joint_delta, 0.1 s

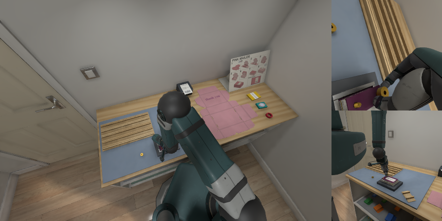R joints -62 61 126 -47 -21, 261 380 72, 22 -3 -97, 20 98 1, 5, tips 15 33 124, 16 62 125, 6 44 70. Torso joints 837. Base. Head 26 57. Camera 2 204 955, 48 24 -84, 44 -90 0

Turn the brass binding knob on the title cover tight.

R524497498526764495t502513496i502485495m500500497 B500500500 E499500
